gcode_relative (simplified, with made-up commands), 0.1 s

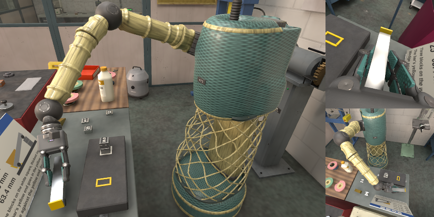R 911 175 75, 11 77 -63, 99 -15 -1, 34. Camera 835 693 598, -43 -73 -53, -87 50 2

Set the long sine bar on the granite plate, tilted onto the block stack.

G91 G1 X-15.6 Y0.8 Z16.1 A-2.3 B0.3 C-1.3 S0.0
